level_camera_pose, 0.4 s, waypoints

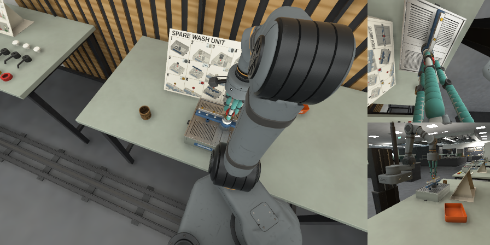R 179 569 369, 0 100 0, 62 0 -78, 29. Base. Camera 1580, 0 87 49, 100 0 0
R545642342500600500562500422029 B500500500

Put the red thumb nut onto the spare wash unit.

R545642342500600500512500401000
